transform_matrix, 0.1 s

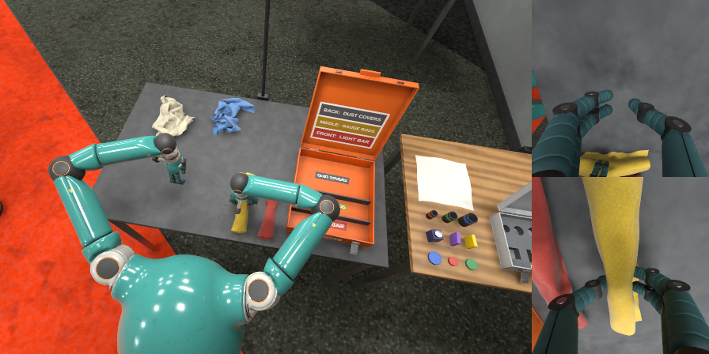R 450 -101 41, 11 -1 -99, 1 100 -1, 29, tips 0 -23 146, 12 23 147, -12 22 147. L 492 170 104, 0 -1 -100, 100 -1 0, 21, tips 0 20 145, 12 -18 146, -12 -19 147. Base. Camera 21 -215 1124, 46 3 -89, 16 -99 5
right matrix: -0.994 0.005 0.112 0.450 0.004 1.000 -0.010 -0.101 -0.112 -0.009 -0.994 0.041; gripper: 0.029; thumb: 0.000 -0.023 0.146; index: 0.012 0.023 0.147; middle: -0.012 0.022 0.147
left matrix: 0.011 1.000 0.004 0.492 1.000 -0.011 -0.011 0.170 -0.011 0.004 -1.000 0.104; gripper: 0.021; thumb: 0.000 0.020 0.145; index: 0.012 -0.018 0.146; middle: -0.012 -0.019 0.147
base: 0.000 0.000 0.000

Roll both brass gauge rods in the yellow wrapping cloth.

right matrix: -0.996 0.003 0.093 0.449 0.002 1.000 -0.012 -0.112 -0.093 -0.011 -0.996 0.036; gripper: 0.014; thumb: 0.000 0.009 0.130; index: 0.012 -0.005 0.137; middle: -0.012 -0.003 0.137
left matrix: 0.011 1.000 0.004 0.492 1.000 -0.011 -0.011 0.171 -0.011 0.004 -1.000 0.104; thumb: 0.000 0.021 0.146; middle: -0.012 -0.018 0.147
